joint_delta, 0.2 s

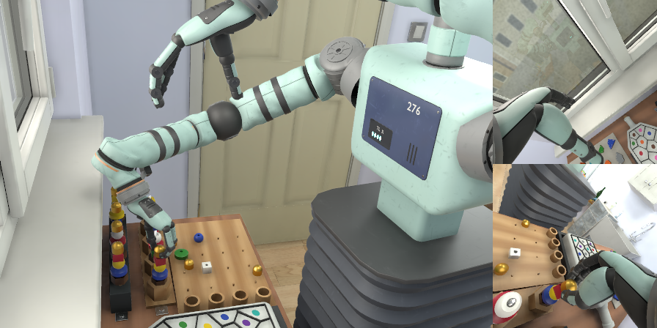R joints 53 32 -40 64 129 -115 -55, 484 -147 127, -1 0 -100, -57 82 1, 15, tips 13 26 104, 21 53 105, 5 53 105. L joints 125 57 -83 100 122 -99 101, 482 83 530, 0 0 -100, -100 0 0, 81, tips 13 10 103, 18 -89 104, 3 -90 105. Torso joints 312. Base. Camera 637 590 705, -36 -82 -45, -93 37 8

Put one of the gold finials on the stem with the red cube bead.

R498498500496496502495485t501511497i499494498m500495498 L500500500499500500500500 B500500500
